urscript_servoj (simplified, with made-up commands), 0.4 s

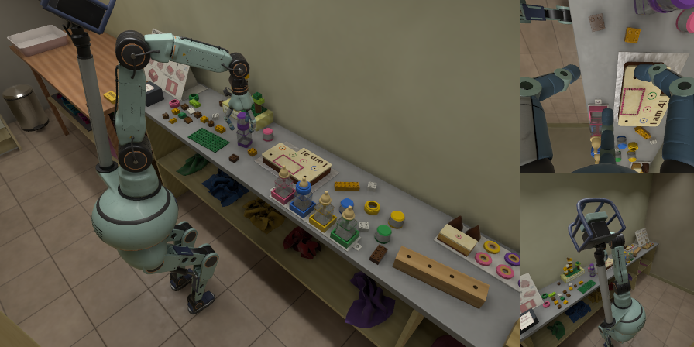R joints 23 0 106 4 65 3, 361 -150 200, 0 -1 -100, 89 -46 0, 73, tips 0 -44 146, 39 22 147, -38 23 146. Torso joints 215. Base. Camera -323 -1113 1001, 46 58 -67, 76 -65 -5
servoj([0.4014, -0.0080, 1.8489, 0.0639, 1.1381, 0.0517])
rq_move(124)
set_thumb([0.000, -0.044, 0.146])
set_index([0.039, 0.022, 0.147])
set_middle([-0.038, 0.023, 0.146])
set_torso([0.215])
set_base([0.000, 0.000, 0.0000])

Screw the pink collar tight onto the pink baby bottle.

servoj([0.1306, -0.0553, 1.9325, 0.0231, 1.0916, 0.1736])
rq_move(123)
set_middle([-0.039, 0.023, 0.146])
